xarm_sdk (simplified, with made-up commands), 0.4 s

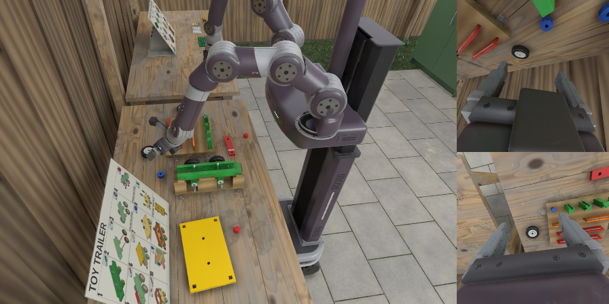R 317 -413 982, 0 0 -100, 0 100 0, 94. L 569 2 900, 43 -44 -79, 71 70 -1, 94. Base. Camera 452 866 1693, -12 -71 -69, -99 14 3
right.set_servo_cartesian([317.1, -412.5, 981.9, 179.8, -0.1, -179.8])
right.set_gripper_position(850)
left.set_servo_cartesian([569.2, 2.3, 900.3, -179.6, 37.9, 134.8])
left.set_gripper_position(847)
base.move(0.0, 0.0, 0.0)

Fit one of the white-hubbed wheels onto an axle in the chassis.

right.set_servo_cartesian([316.0, -409.4, 983.4, 180.1, -0.1, -179.8])
left.set_servo_cartesian([568.2, 5.2, 900.7, -179.5, 38.1, 134.9])
base.move(14.2, -38.3, 0.2)
